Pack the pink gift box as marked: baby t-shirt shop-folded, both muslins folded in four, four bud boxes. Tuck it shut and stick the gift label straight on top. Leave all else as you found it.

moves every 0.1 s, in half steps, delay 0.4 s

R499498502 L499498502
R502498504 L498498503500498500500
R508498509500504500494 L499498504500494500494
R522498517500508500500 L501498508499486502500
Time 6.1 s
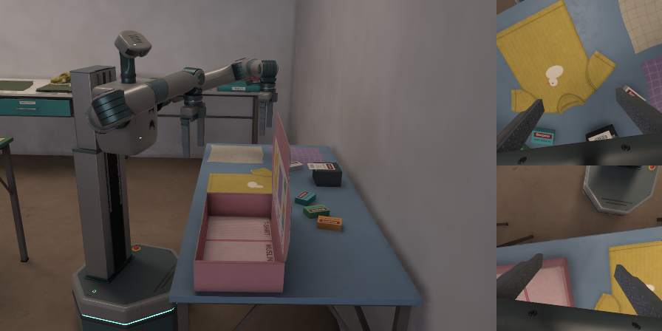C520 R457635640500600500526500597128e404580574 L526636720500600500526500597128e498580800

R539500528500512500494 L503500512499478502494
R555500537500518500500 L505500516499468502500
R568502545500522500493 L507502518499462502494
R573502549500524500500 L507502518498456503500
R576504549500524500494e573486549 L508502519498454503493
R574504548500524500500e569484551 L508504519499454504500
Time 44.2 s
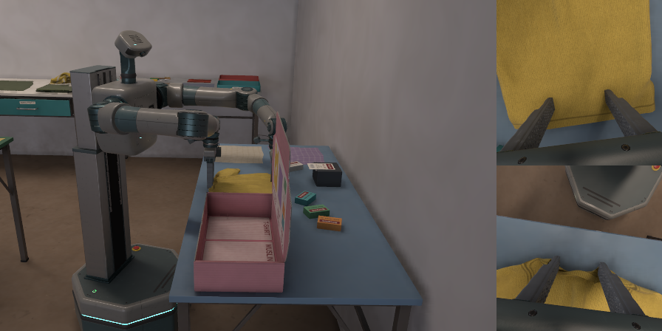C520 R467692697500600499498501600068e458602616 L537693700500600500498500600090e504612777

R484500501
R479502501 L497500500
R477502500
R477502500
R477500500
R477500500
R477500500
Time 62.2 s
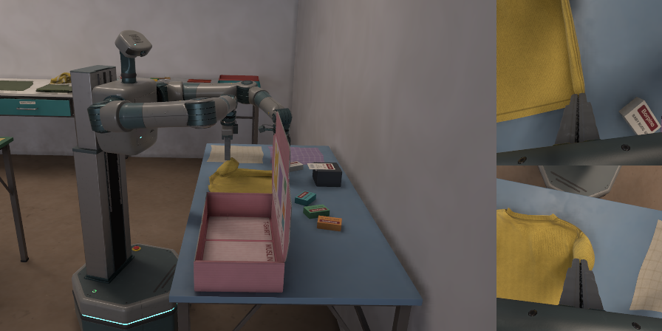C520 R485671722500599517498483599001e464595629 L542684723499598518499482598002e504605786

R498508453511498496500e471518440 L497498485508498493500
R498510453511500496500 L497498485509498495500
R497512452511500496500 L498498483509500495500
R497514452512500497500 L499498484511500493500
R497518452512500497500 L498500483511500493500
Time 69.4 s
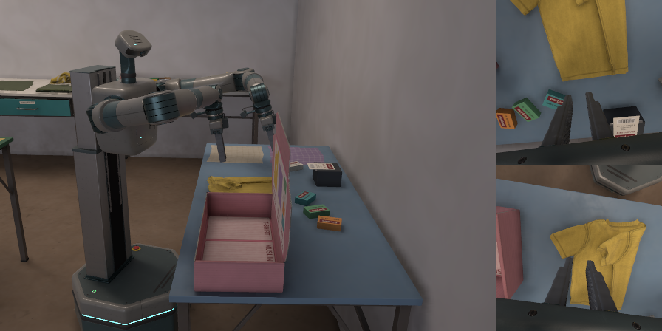C520 R483654671517598500498500600024e436583594 L537653687531595494500506600024e501589775

R501520476500500503500 L508520483501500506500
R504530462501500506500 L514530475501500508500
R504544450501500508500 L517544468503500510500
R504554445500500510500 L518554463504500511500
R504562445500500510500 L518564463505498514500
R504568450499500512500 L517566468505498514500
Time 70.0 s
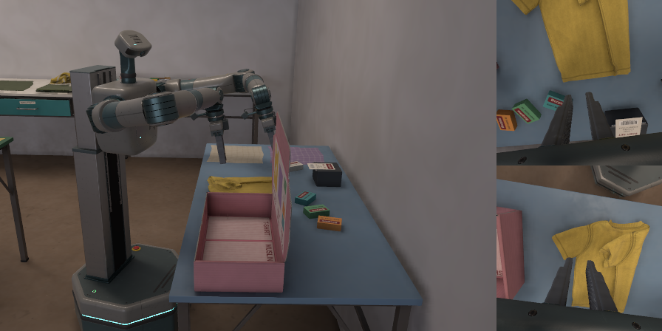C520 R483656669516599500498501600024e436584593 L538655685529596494500506600024e501590773

R502572456499500512500e492542484 L514572473506498515500
R503576464499500512500 L510576477505498514500
R502580474500500510500 L505580484503500512500
R502580484498500509500 L503580490503500510500
R500578490499500507500 L502576494502500507500
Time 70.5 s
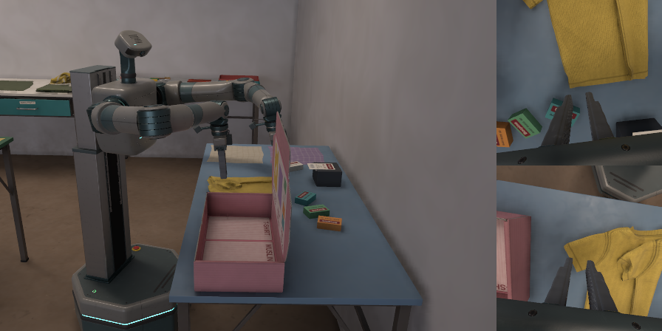C520 R484668657509600500498500600024e432593587 L542668678520598498499503600024e500598761

R499568494 L500568497
R500552497499500504500 L500552500499500502500
R497536500 L499534502
hold
R498508503
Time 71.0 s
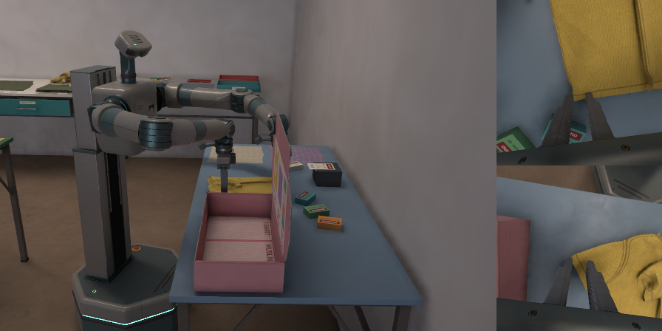C520 R485685652501600500498500600024e433602586 L544684674511599501498500600024e498609751

hold
hold
hold
hold
R499498504 L499500504
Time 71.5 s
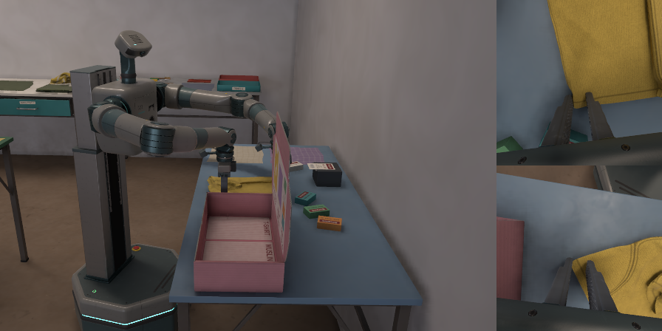C520 R485691652500600500498500600024e434606586 L544690674511599500498500600024e498614750

R499502507 L499504504
R499504507 L498506506
R499506507 L498508503
R499506504 L498506503
R498506503 L498506503
R497506500 L498506503
R499506502 L498508503
L499508502
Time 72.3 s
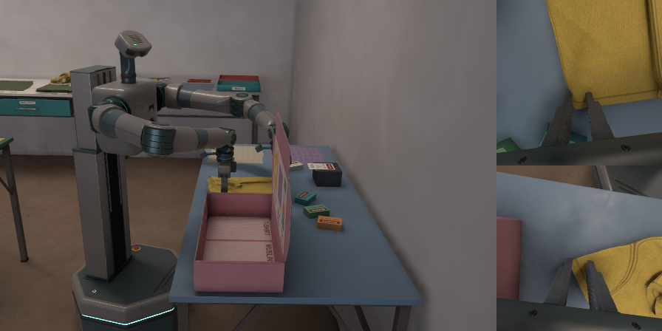C520 R485692653500600500498500600024e434607587 L544691675511599500498500600024e498614751

R499504502500500500493 L499508502500500500494
hold
hold
L499506502
R497506500500500500495 L499506502500500500495
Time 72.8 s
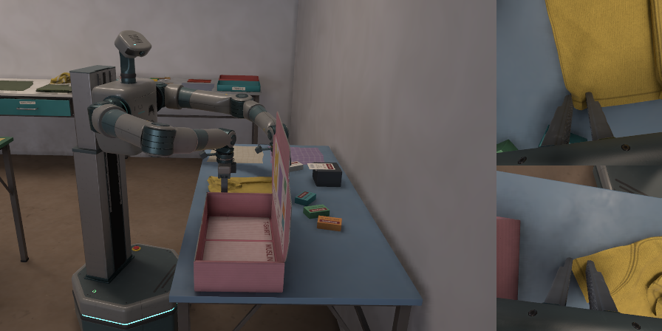C520 R485693653500600500498500600024e435608587 L544692675511599500498500600024e498615750

L499504502
R497504500499500502496 L497504500500500500496
hold
R499504502499500502495 L497504500499500502495
R497504500500500500495 L497506500499500502495
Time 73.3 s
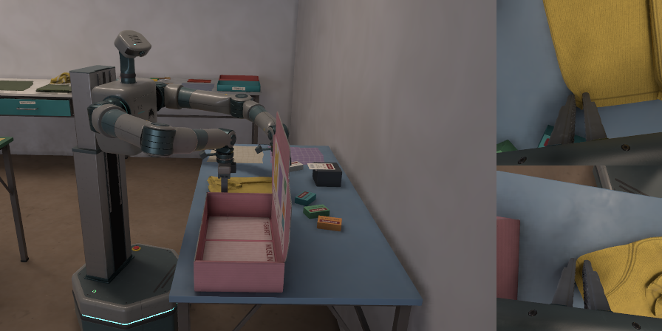C520 R485693653500600500498500600013e434608587 L544693675511599500498500600013e498615750

hold
L497504500
hold
L497504500498500499490
hold
